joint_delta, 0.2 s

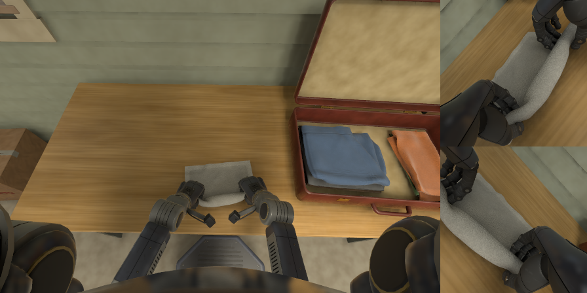R joints 27 -32 -27 102 2 -38 -28, 319 -88 820, 2 0 -100, 95 31 2, 26, tips 15 27 124, 21 67 125, 4 67 125, -12 68 122, -28 70 109. L joints -3 -29 -15 105 -7 -42 1, 295 87 821, -5 0 -100, -95 30 5, 17, tips 15 -31 125, 21 -63 125, 4 -62 125, -13 -58 122, -28 -59 109. Torso joints 716. Base. Head 1 60. Camera 97 2 1560, 50 1 -87, 2 -100 0

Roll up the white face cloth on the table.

R537522466500478433519501t500500500m500500500r500500500l500500500 L500536502499529423493499t500500499i500501500m500500500r500501500l500500500 B500500500 E500499
